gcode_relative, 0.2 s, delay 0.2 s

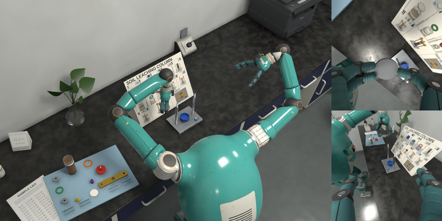R 417 -379 1146, 9 83 -55, 100 -8 4, 126, tips 0 -75 146, 12 74 147, -12 74 147. L 445 75 1051, 0 -1 -100, 85 -52 0, 41, tips 0 29 130, 12 -29 131, -12 -28 131. Base. Camera -676 599 2467, 59 -28 -76, -40 -92 2

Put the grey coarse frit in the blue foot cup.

T2 G91 G1 X7.0 Y-44.7 Z-8.2 A0.0 B-0.1 C0.8 S26.0
